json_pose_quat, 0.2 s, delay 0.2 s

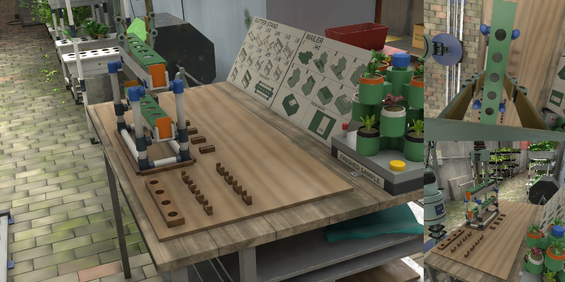R 754 -68 341, 0 3 -100, 100 0 0, 57. Base. Camera 478 -1485 628, 29 87 -39, 94 -35 -7
{"arm": {"position": [0.754, -0.068, 0.341], "rotation": [0.011, -0.707, -0.707, -0.013], "gripper": 0.057}, "base": [0.000, 0.000, 0.000]}

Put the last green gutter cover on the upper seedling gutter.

{"arm": {"position": [0.754, -0.073, 0.335], "rotation": [0.009, -0.707, -0.707, -0.009], "gripper": 0.050}}
